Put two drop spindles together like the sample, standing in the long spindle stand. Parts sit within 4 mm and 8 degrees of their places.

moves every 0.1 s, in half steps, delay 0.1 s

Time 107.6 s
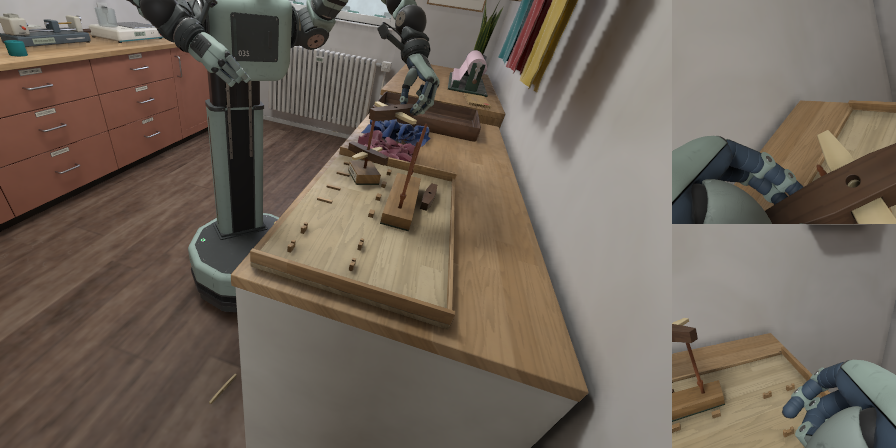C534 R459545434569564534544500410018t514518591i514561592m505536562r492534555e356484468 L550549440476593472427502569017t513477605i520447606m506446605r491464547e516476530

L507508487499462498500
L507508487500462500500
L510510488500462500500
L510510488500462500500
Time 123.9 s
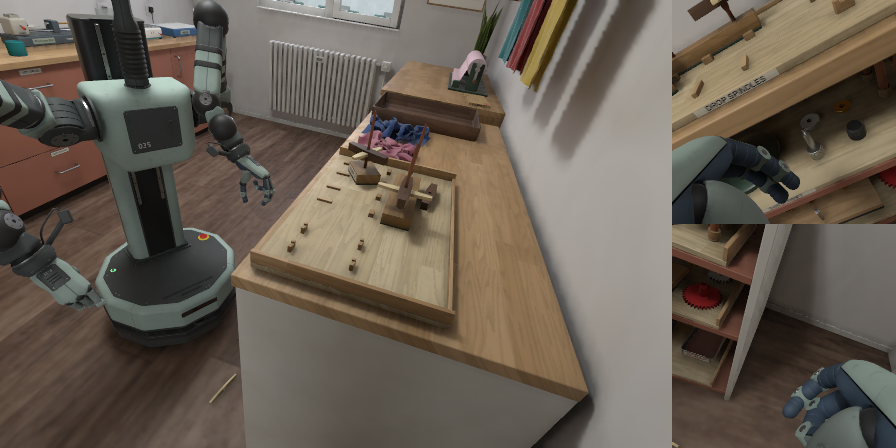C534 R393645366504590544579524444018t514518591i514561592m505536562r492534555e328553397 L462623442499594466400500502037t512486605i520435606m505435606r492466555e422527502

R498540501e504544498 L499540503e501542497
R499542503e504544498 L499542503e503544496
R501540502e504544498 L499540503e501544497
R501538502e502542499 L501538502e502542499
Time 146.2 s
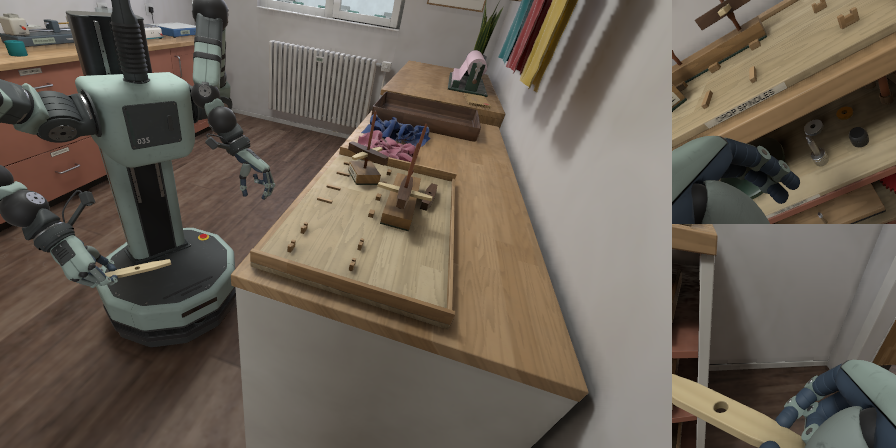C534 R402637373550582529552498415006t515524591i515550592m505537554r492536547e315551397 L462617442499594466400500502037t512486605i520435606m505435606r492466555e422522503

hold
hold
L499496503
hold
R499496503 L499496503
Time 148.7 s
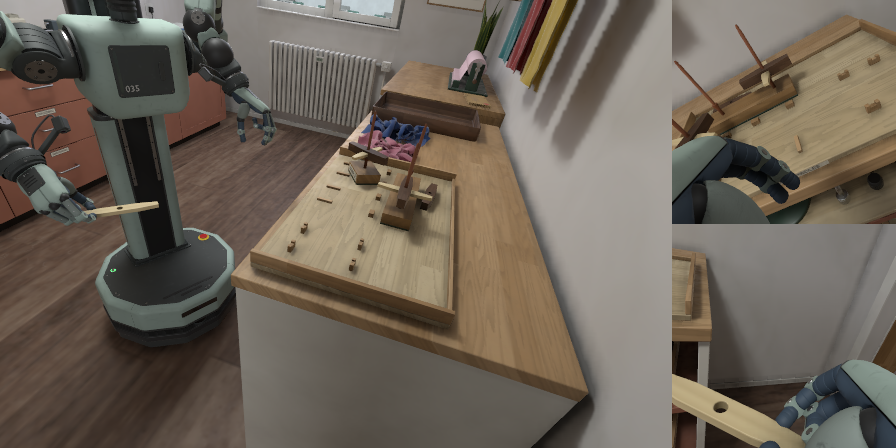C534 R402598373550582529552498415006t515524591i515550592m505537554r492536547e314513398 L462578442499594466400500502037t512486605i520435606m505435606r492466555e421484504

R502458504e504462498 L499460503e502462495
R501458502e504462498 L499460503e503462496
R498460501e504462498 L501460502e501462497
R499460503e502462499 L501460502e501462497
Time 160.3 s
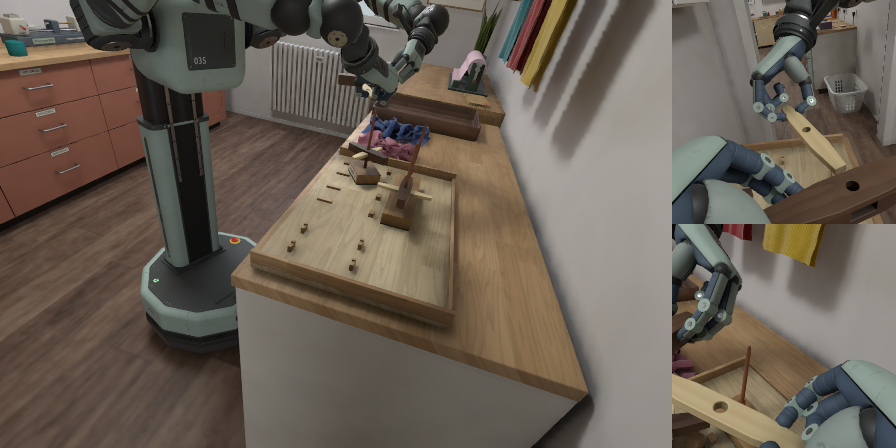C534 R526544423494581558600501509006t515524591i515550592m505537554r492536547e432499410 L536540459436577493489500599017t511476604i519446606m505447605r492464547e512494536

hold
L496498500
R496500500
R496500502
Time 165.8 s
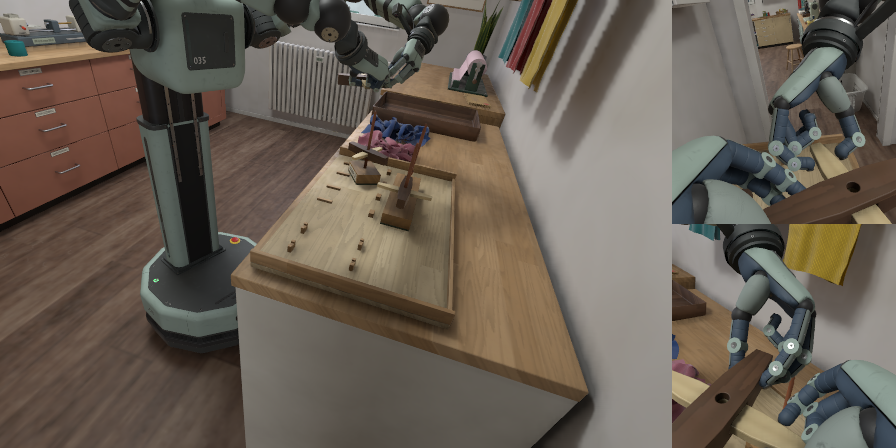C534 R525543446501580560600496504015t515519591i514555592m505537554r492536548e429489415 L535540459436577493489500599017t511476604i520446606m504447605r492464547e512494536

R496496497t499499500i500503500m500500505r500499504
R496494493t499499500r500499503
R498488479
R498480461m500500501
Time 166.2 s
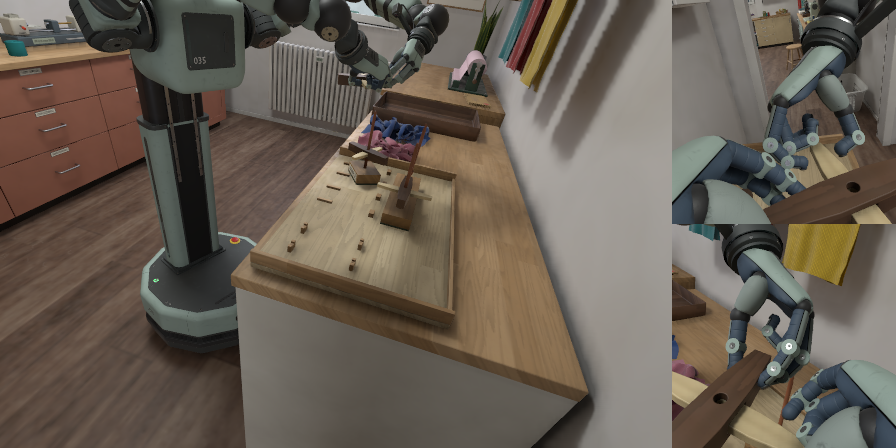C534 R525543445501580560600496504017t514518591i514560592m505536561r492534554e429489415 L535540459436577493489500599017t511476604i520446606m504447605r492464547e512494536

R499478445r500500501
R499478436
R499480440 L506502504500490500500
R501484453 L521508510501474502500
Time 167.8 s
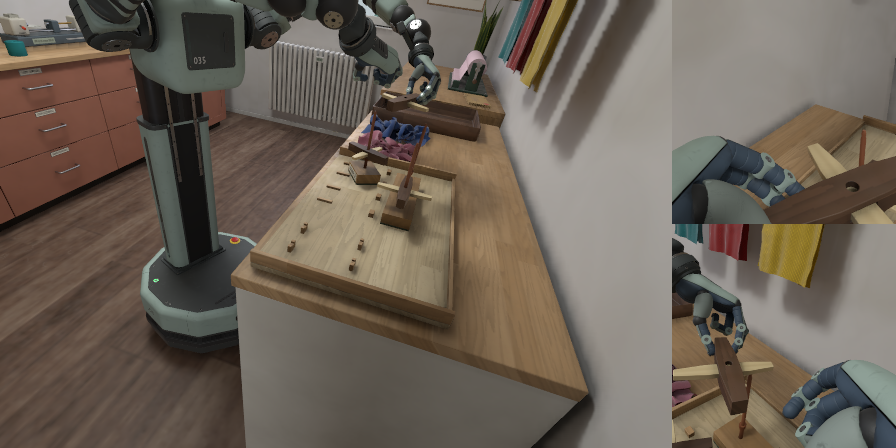C534 R526537427501580560600496504018t514518591i514561592m505536562r492534555e429493410 L558549465460575448420498560017t512476604i520446606m503447605r492464547e506485546

L530512512500462500500
L532512511500460500500
L527512509500466500500
L521508505500474500500
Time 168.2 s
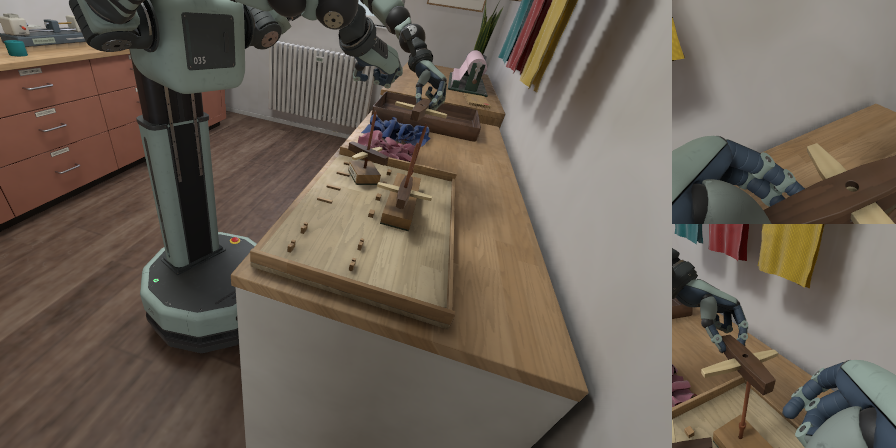C534 R526537427501580560600496504018t514518591i514561592m505536562r492534555e429493410 L568553468478575438405498531017t512476604i520446606m503447605r492464547e505483545

L512506505500482500500
hold
L498498501
hold
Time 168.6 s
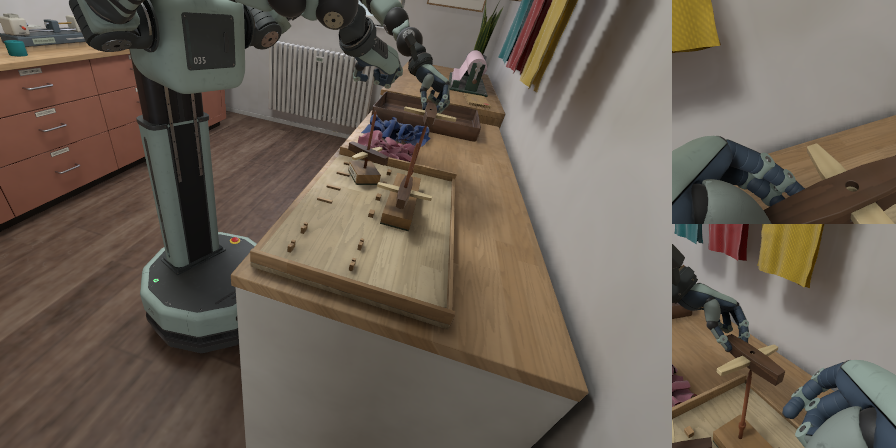C534 R526537427501580560600496504018t514518591i514561592m505536562r492534555e429493410 L570554469484575436402498521017t512476604i520446606m503447605r492464547e505483544

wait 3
L495498498
hold
L496496500
hold
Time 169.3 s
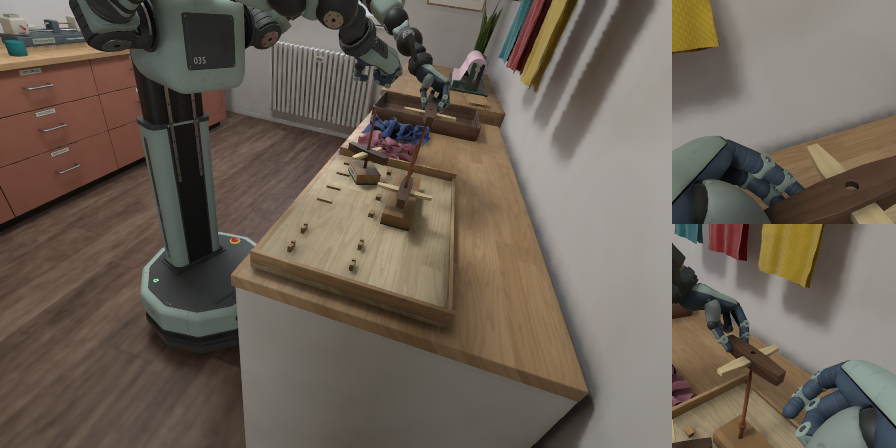C534 R526537427501580560600496504018t514518591i514561592m505536562r492534555e429493410 L570554468484575436402498521017t512476604i520446606m503447605r492464547e505483544

hold
L497504499
L496510497500504500500
L496514496497506499500
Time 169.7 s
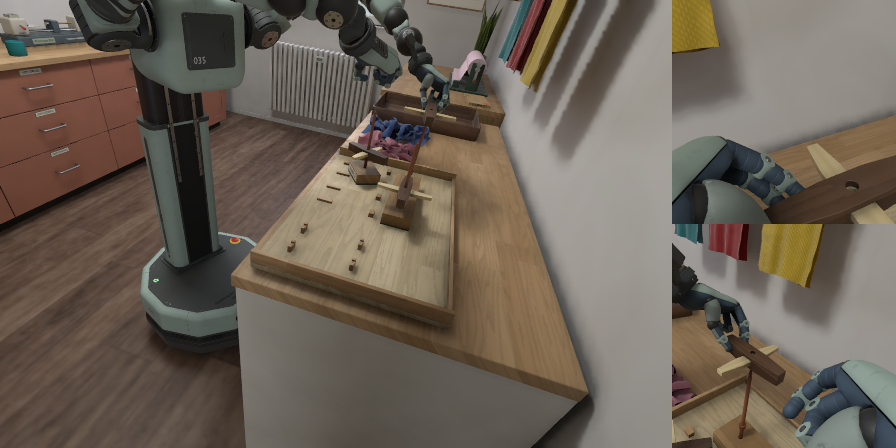C534 R526537427501580560600496504018t514518591i514561592m505536562r492534555e429493410 L570555468484575436402498521017t512476604i520446606m503447605r492464547e505483544

L497516495497506499500
L496514497
L496510500
L496508500
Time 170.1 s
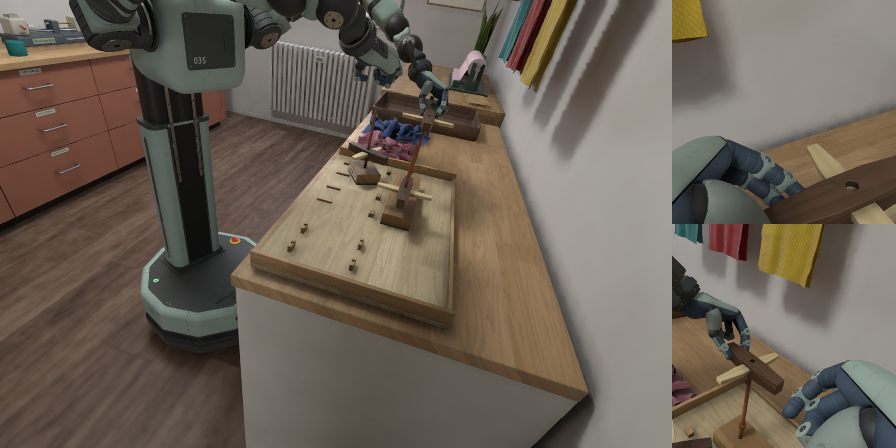C534 R526537427501580560600496504018t514518591i514561592m505536562r492534555e429493410 L570558468482575436403498525017t512476604i520446606m503447605r492464547e507486544

L496510500
L497510499
L497510499
L497512499
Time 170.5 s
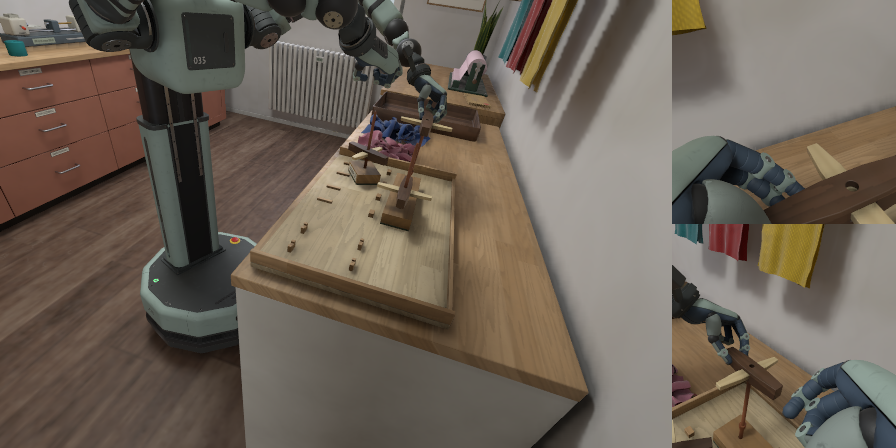C534 R526537427501580560600496504018t514518591i514561592m505536562r492534555e429493410 L570561468482575436403498525017t512476604i520446606m503447605r492464547e508487543

L496512500
L496510500
L496506500
L497502499t503471488i498518493
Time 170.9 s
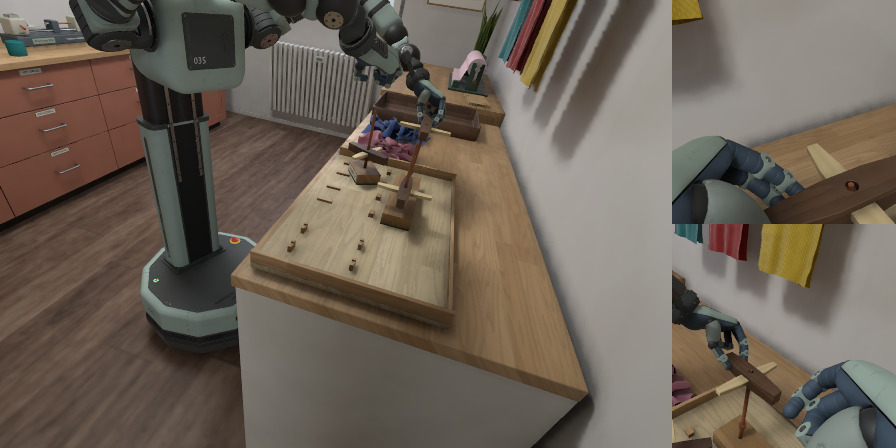C534 R526537427501580560600496504018t514518591i514561592m505536562r492534555e429493410 L570564468482575436403498525017t512476604i520446606m503447605r492464547e509489543

hold
hold
hold
L496512500t504477491i497514495m501510495
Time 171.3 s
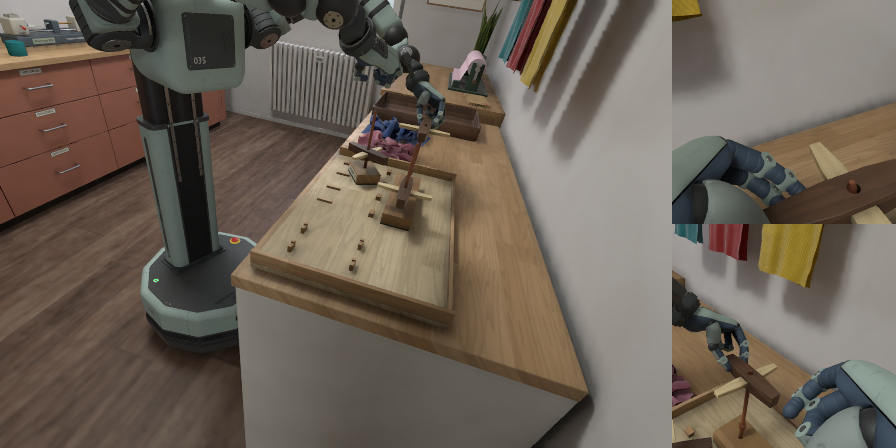C534 R526537427501580560600496504018t514518591i514561592m505536562r492534555e429493410 L570564467482575436403498525017t510476604i521447606m504447605r492464547e509489543

L493528499t504481494i498512496m501508497r500499500
L492542497t504484496i498510497m501507498
L492552497t503486496i499509497m500505498
L492556497t503488497i498508498
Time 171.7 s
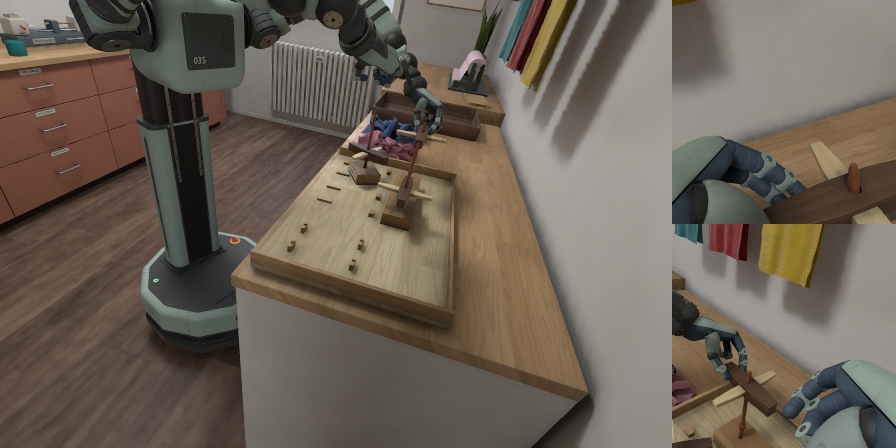C534 R526537427501580560600496504018t514518591i514561592m505536562r492534555e429493410 L569570467482575436403498525018t511477605i521447606m505447605r492464547e511492542

L492556497499500503500t502488497i499507498m500504498
L492556497t502489498
L492554497t502490498i499507498m500503499
L492542497
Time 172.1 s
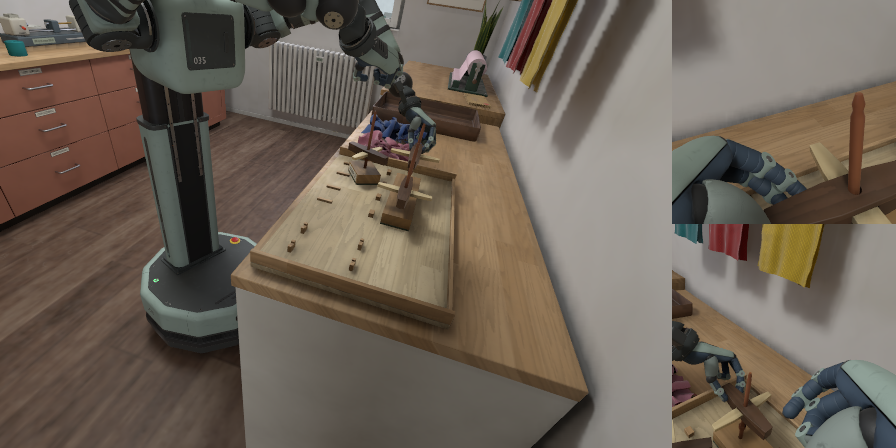C534 R526537427501580560600496504018t514518591i514561592m505536562r492534555e429493410 L568583467481574436403497525018t511478605i521447606m505447605r492463547e515499539

L495524498i499506498
L496512500
L496506500t503490498m500502499r500501501
Lt503491498
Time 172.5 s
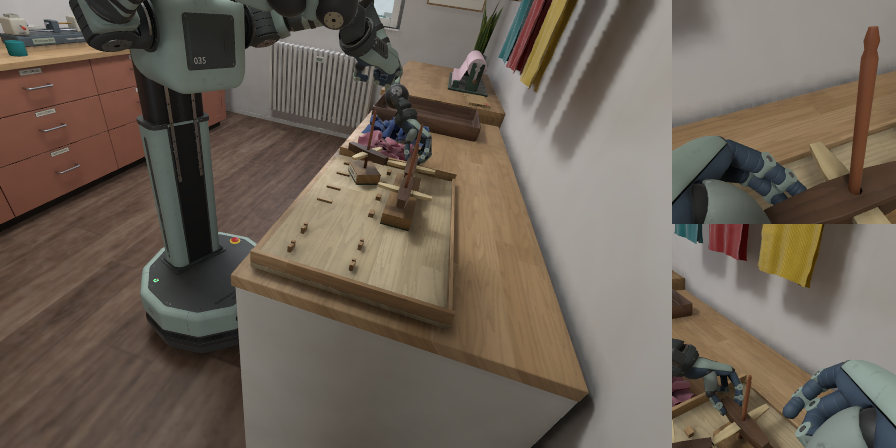C534 R526537427501580560600496504018t514518591i514561592m505536562r492534555e429493410 L568590466481574436403497525019t511478605i521447606m505447605r492463547e517504537

L498500501
hold
hold
L500498500
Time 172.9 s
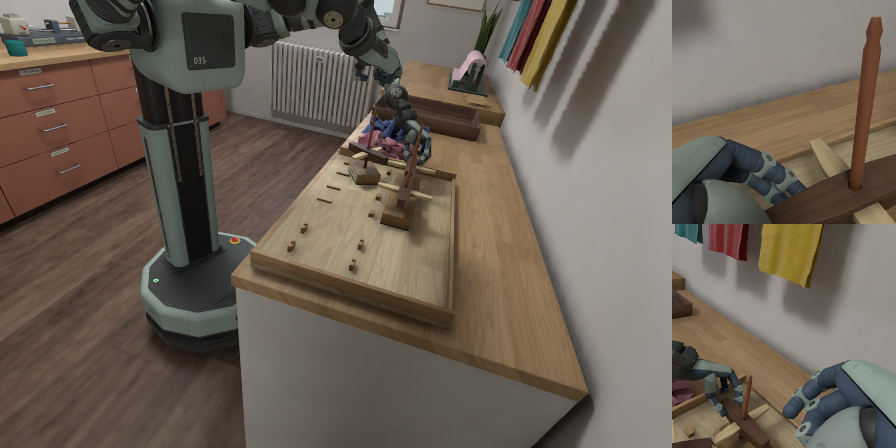C534 R526537427501580560600496504018t514518591i514561592m505536562r492534555e429493410 L568591466481574436403497525019t512478605i521447606m505446605r492464547e517505537

L503498501t502492498i498505499m500502500r500500501
L501498502
Lt501493499
Lr500501501
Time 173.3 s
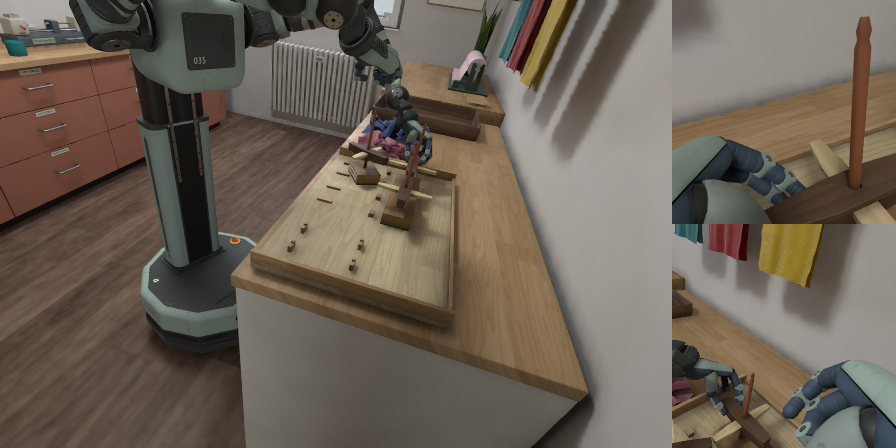C534 R526537427501580560600496504018t514518591i514561592m505536562r492534555e429493410 L569591467481574436403497525019t513478605i520446606m505446606r492464548e517505537

Lm500502499
Lt501495499i500504499m500501500
Lt500498500i500501500r500499500
Lt500500499i500499500m500499500
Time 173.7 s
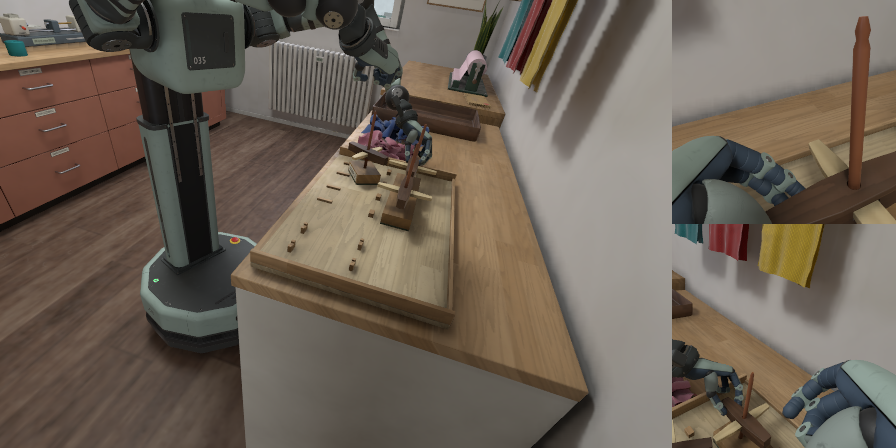C534 R526537427501580560600496504018t514518591i514561592m505536562r492534555e429493410 L569591467481574436403497525019t512478605i520446606m505446605r492465549e517505537

Lt500501500
Li500499500m500499500
Lt500501500i500499500m500498500
Lt500503500i500497500m500496500
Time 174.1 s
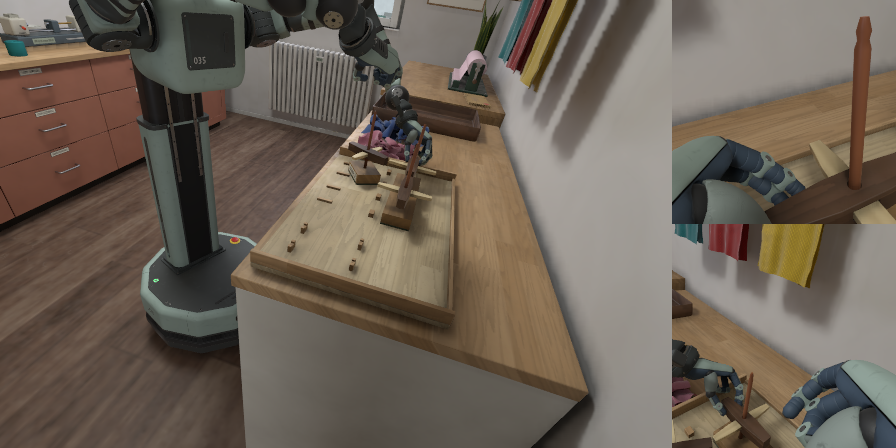C534 R526537427501580560600496504018t514518591i514561592m505536562r492534555e429493410 L569591467481574436403497525022t512480605i520445606m505445606r492464549e517505537

Lt500506500i500492500m500493500r500501502
Li500492499m500492499r500501504
Lr500502505
Lt501501499m500497500r500501504
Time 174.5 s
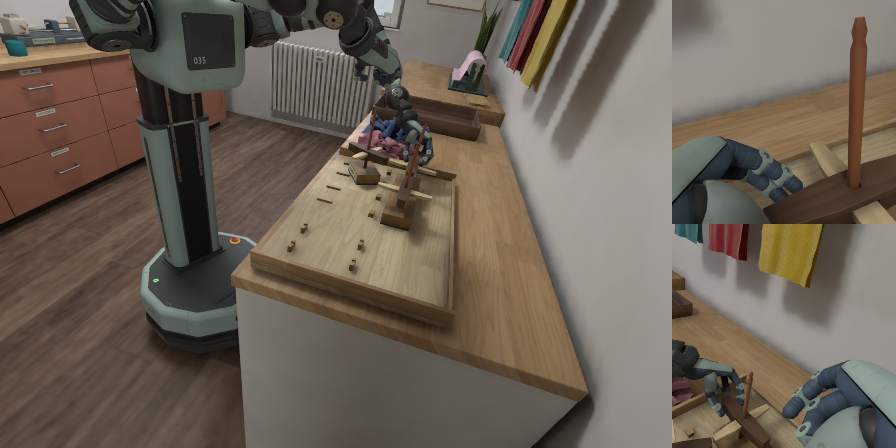C534 R526537427501580560600496504018t514518591i514561592m505536562r492534555e429493410 L569591467481574436403497525033t512484605i520438606m505439605r492465551e517505537

Lr500501503
hold
hold
L498490501t500501500
L498478501m500499500
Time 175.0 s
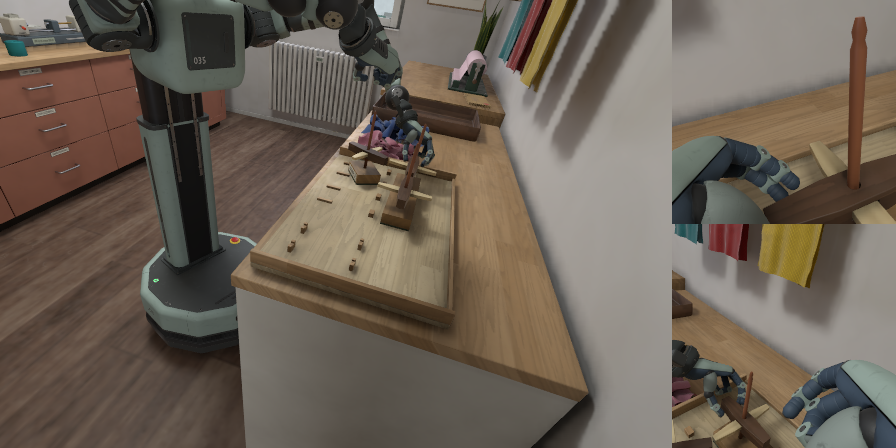C534 R526537427501580560600496504018t514518591i514561592m505536562r492534555e429493410 L569591467481574436403497525037t513485604i520436605m505436605r492466555e517505537

L497460499
L496442500
L496422502
L496408502
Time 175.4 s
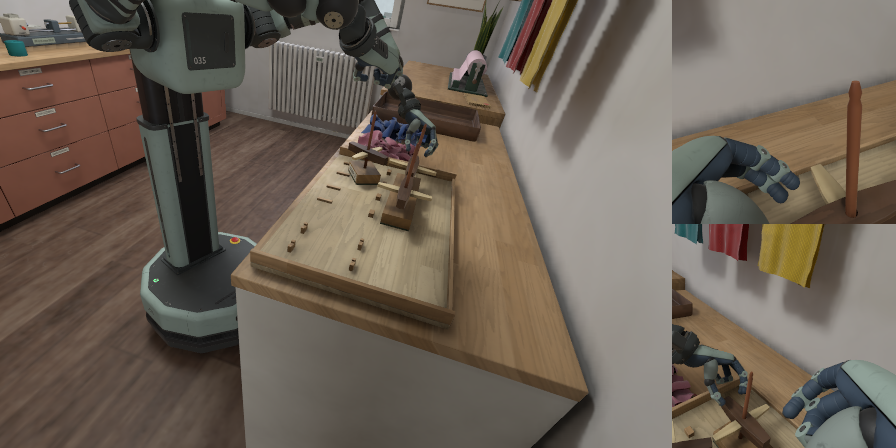C534 R526537427501580560600496504018t514518591i514561592m505536562r492534555e429493410 L569581467481574436403497525038t513486604i520436605m505435605r492466555e515500539

L497404499
L497404499
L496404500
L496404500
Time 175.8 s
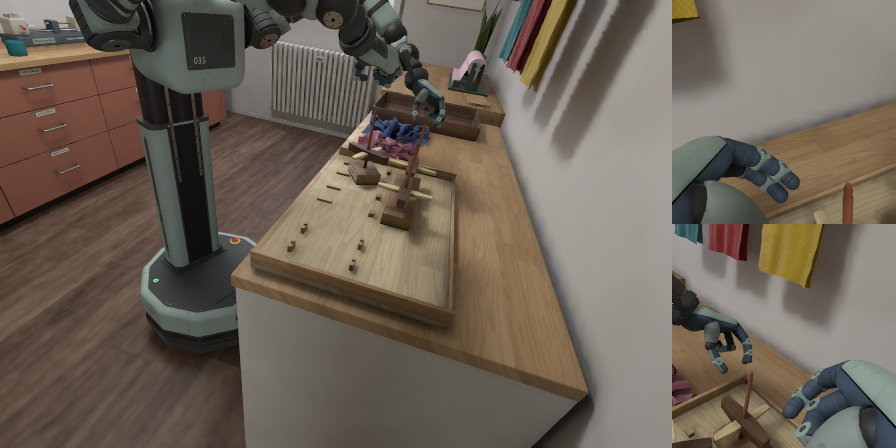C534 R526537427501580560600496504018t514518591i514561592m505536562r492534555e429493410 L569558467481574436403497525038t513486604i520436605m505435605r492466555e507485543

L498418501
L498442501
L497468499
hold
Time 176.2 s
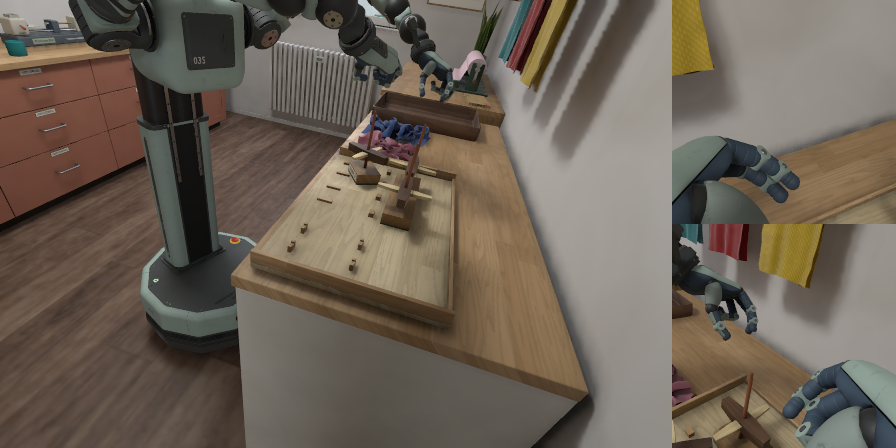C534 R525536427501580560600496504018t514518591i514561592m505536562r492534555e429493410 L569545467481574436403497525038t513486604i520436605m505435605r492466555e502480545

hold
hold
L496522502497502499500
L496550502496502500500i500499500
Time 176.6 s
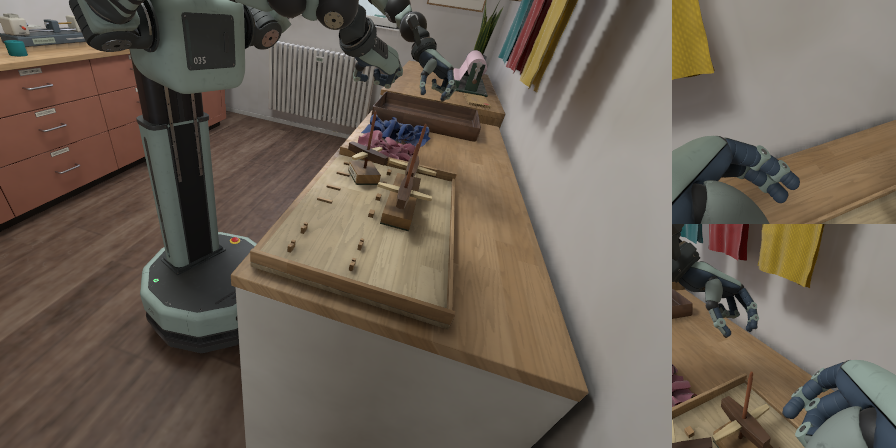C534 R526537427501580560600496504018t514518591i514561592m505536562r492534555e429493410 L569545467481574436403497525038t513486604i520436605m506435605r492466555e502480545

L497578504492502502500
L498594501487504502500
L496604502486504503500
L497598504487502502500
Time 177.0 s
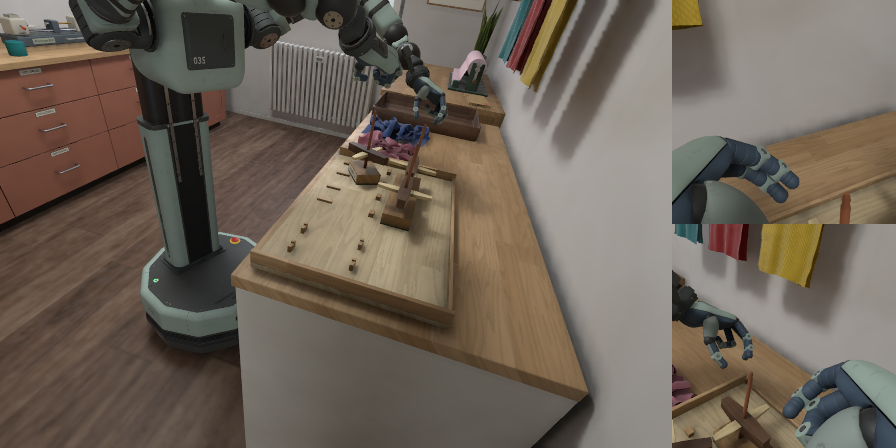C534 R526537427501580560600496504018t514518591i514561592m505536562r492534555e429493410 L569564467478569431404497528038t513486604i520435605m505435605r492466555e509489546

L497582504489502501500
L494558501492502502500
L496530500
L496508500
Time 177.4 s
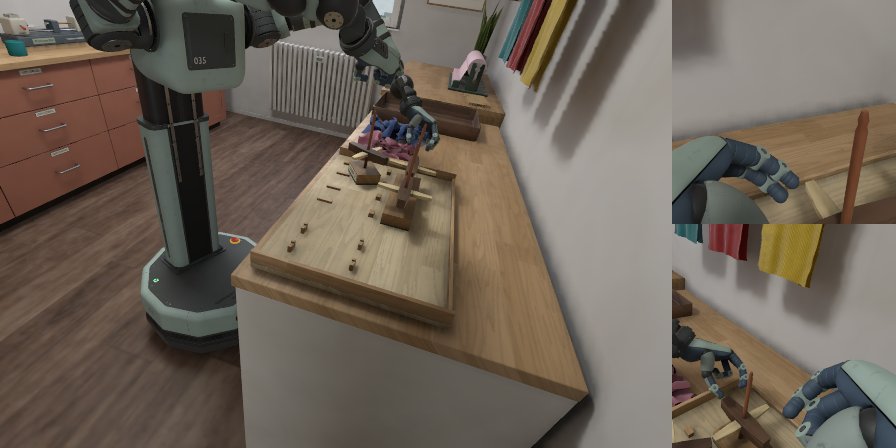C534 R526537427501580560600496504018t514518591i514561592m505536562r492534555e429493410 L569580467476564427404498529038t513486604i520435605m505435605r492466555e516503545

L496498500499500498500
hold
L498498501
hold
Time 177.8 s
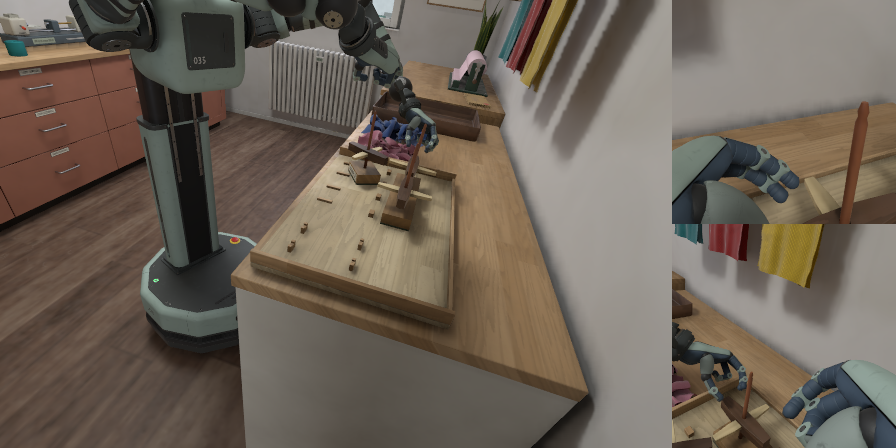C534 R526536427501580560600496504018t514518591i514561592m505536562r492534555e429493410 L568580467477564427404499529038t513486604i520435605m505435605r492466555e517504545

L497508495499500503500
L495518489
L494528487499502503500
L495530489
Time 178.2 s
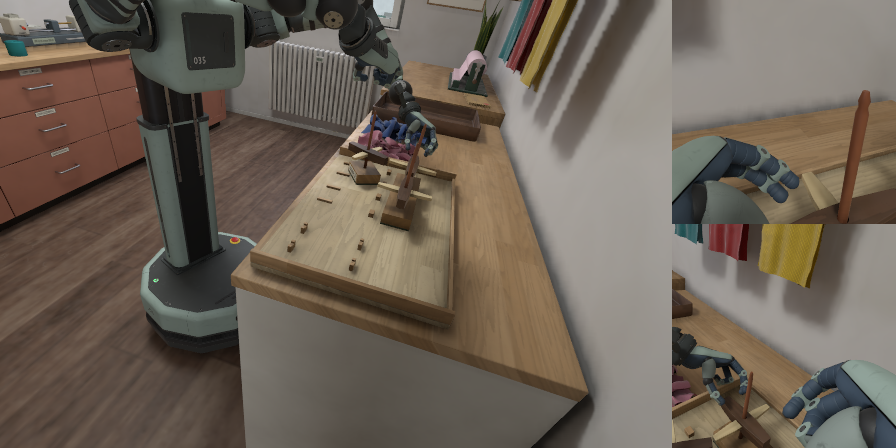C534 R526537427501580560600496504018t514518591i514561592m505536562r492534555e429493410 L568583466475563426404497529038t513486604i520435605m505435605r492466555e517506544

L496528493498500501500
L496522497
R496498500 L496516500
L495510498
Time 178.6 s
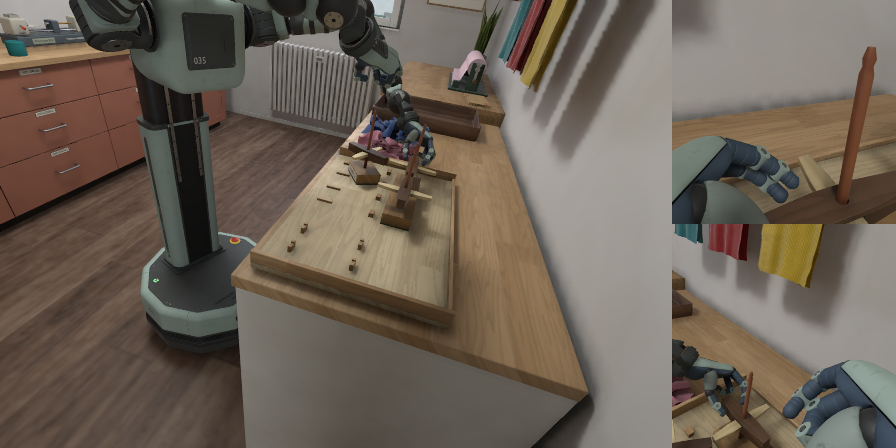C534 R526537427501580560600496504018t514518591i514561592m505536562r492534555e429493410 L568589465475562426405496530038t513486604i520435605m505435605r492466555e519511542

L496504497
hold
hold
Lt500499500i500502500m500502500
Lt500495500i500505500m500505500
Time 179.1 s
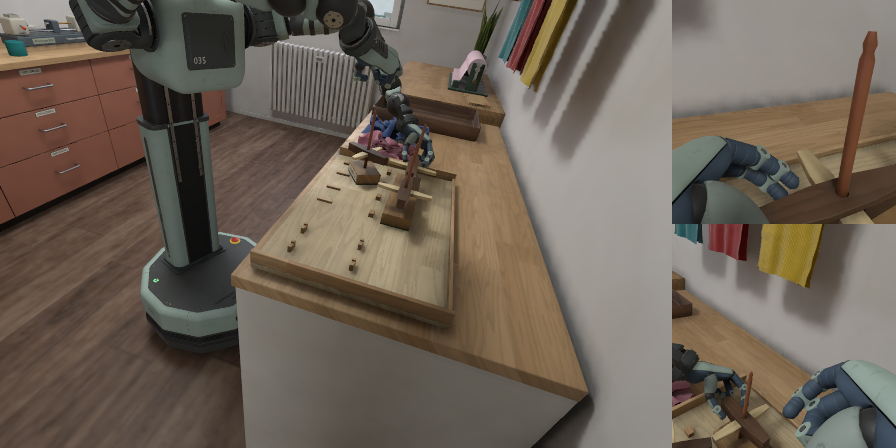C534 R526537427501580560600496504018t514518591i514561592m505536562r492534555e429493410 L568590465475562426405497530038t513486604i520435605m505435605r492466555e519513541

Lm500505500
Li500505500m500505500
Lt500496500i500505500m500505500
Li500505500m500505500
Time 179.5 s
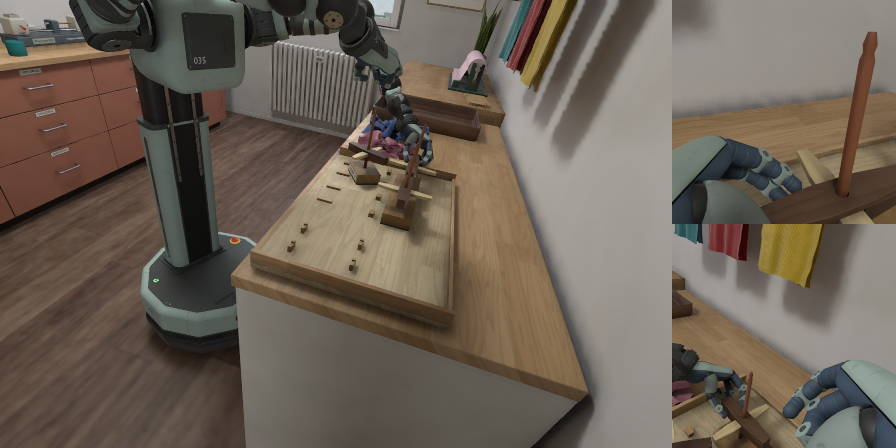C534 R526537427501580560600496504018t514518591i514561592m505536562r492534555e429493410 L568590465475562426405497530028t513482604i520441605m505441605r492466555e519513541

Lt500497500i500505500m500505500
Lt500496500i500505500m500506500
Lt500501500i499500500m500506500
Lt500497499i499502499m500501499
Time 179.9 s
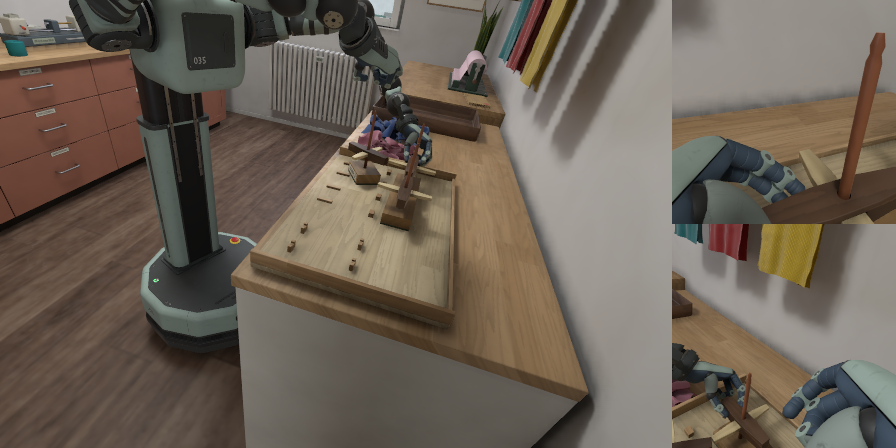C534 R526537427501580560600496504018t514518591i514561592m505536562r492534555e429493410 L568590465475562426405497530022t513480605i521445606m506446606r492466555e519513541

Lt500495499m500501499r500499498
Lt500492499i500503500m500501499r500500498
Lt500494499i500503500r500500497
Lr500500498
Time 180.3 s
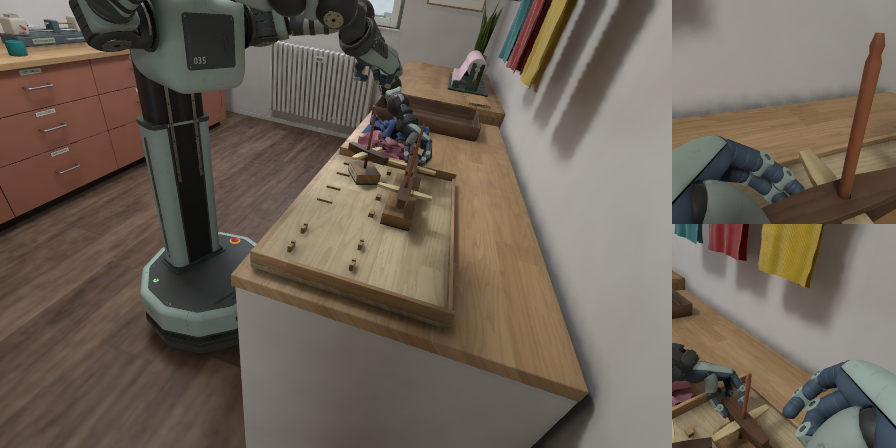C534 R526537427501580560600496504018t514518591i514561592m505536562r492534555e429493410 L568590465475562426405497530021t513480604i520445606m506446606r492466553e519513541

Lm499503499
Lt500496499m500502499
Lt500499500i500501500m500501500
Lt500501500i500499500m500499500r500500501
Lm500499500
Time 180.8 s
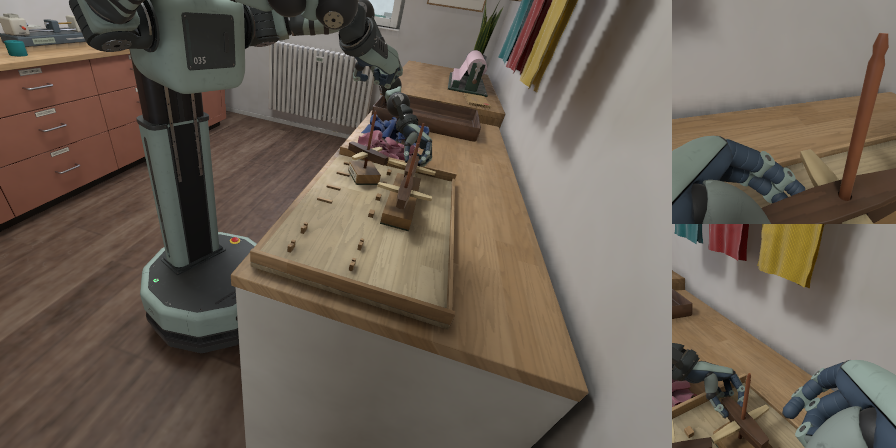C534 R526537427501580560600496504018t514518591i514561592m505536562r492534555e429493410 L568590465475562426405497530022t513480604i520445606m506446606r492466552e519513541

Li500498500m500498500
Lt500501500
Lt500503500i500497500m500497500
Lt500506500i500492500m500492500r500500501
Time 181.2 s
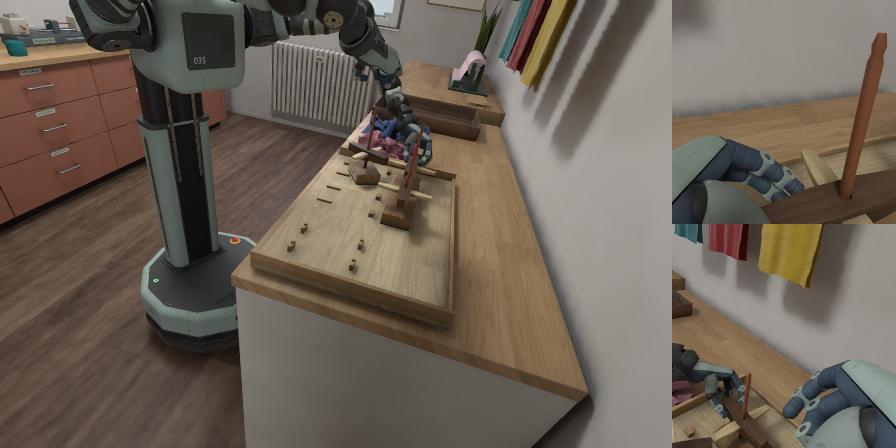C534 R526537427501580560600496504018t514518591i514561592m505536562r492534555e429493410 L568590465475562426405497530025t512481604i520443606m506444606r492466553e519513541

Lt500505500r500500502
Lt500502500i500495499m500495499
hold
Lt500499500r500500501
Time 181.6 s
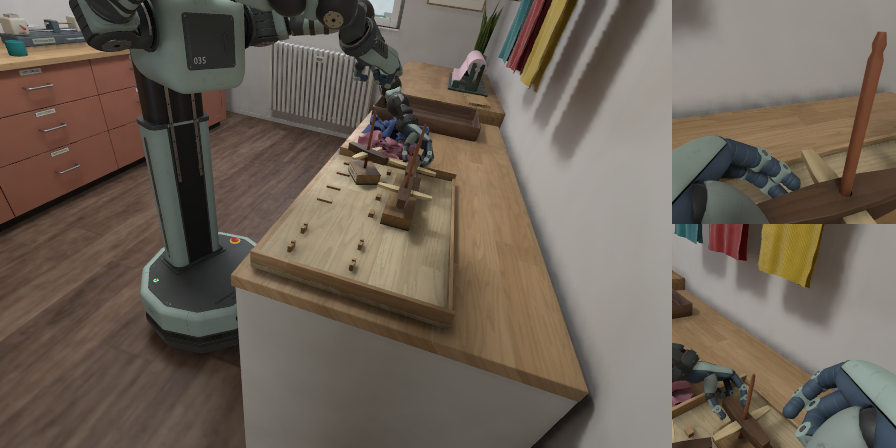C534 R526537427501580560600496504018t514518591i514561592m505536562r492534555e429493410 L568590465475562426405497530037t512486604i520436605m506436605r492466555e519513541

hold
hold
L498488501t500501500m500499500
L500478500
L513466496
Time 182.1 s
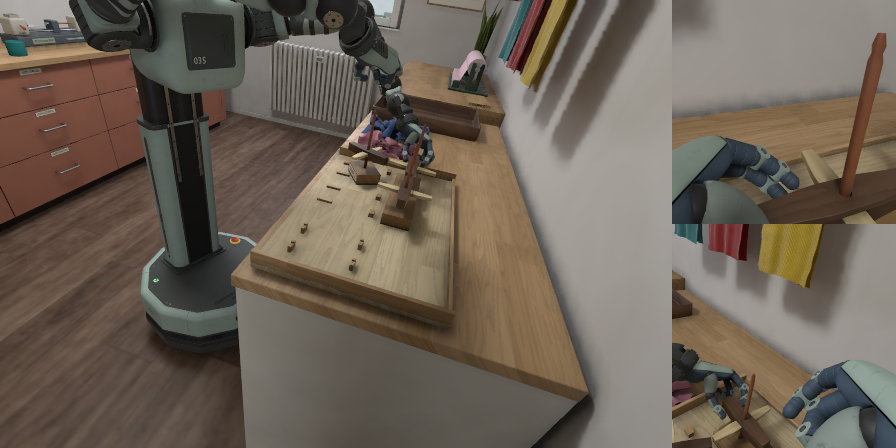C534 R526537427501580560600496504018t514518591i514561592m505536562r492534555e429493410 L568590465475562426405497530036t512485604i520436605m506436605r492466555e519512541

L528454488
L526432489
L515412495
L504400500
